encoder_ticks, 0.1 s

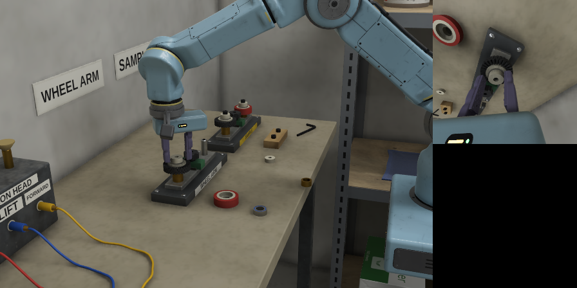R joints -31 43 -12 75 -11 73 50, 619 245 941, 1 0 -100, 79 61 1, 34. Torso joints 467. Camera 190 1119 1337, 33 -87 -36, -94 -34 -3
1700,2541,1908,2901,1921,2881,2612,34,467

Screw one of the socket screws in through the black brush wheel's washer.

1699,2538,1907,2897,1918,2889,2609,34,467
